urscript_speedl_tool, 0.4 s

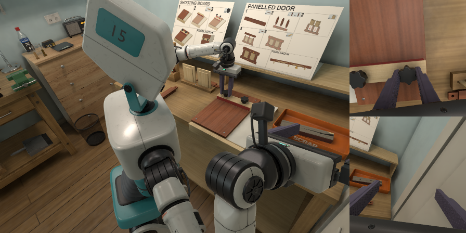R 267 324 265, 84 29 45, 53 -33 -78, 128. L 198 628 892, 0 100 1, -76 0 66, 35. Base. Camera 1562, -9 65 76, 99 13 0

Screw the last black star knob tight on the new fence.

speedl(in_tool([0.000, 0.000, 0.000, 0.00, 0.00, 0.00]), a=5) # right
rq_move(0) # right
speedl(in_tool([0.000, 0.001, 0.000, 0.01, -0.01, 1.66]), a=5) # left
rq_move(157) # left
set_base([0.000, 0.000, 0.000])
